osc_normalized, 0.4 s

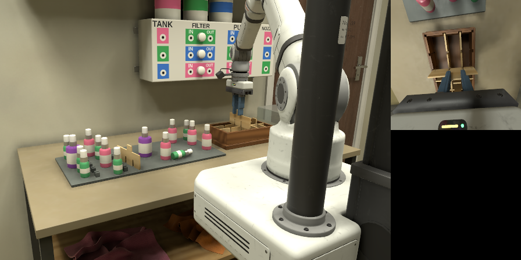R 626 -273 116, 0 1 -100, 100 -1 0, 23. Base. Camera -368 515 382, 83 -50 -26, -51 -86 2

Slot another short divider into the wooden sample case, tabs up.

[0.001, 0.000, -0.151, 0.000, 0.000, 0.000, 1.00, 0.000, 0.000, 0.000]
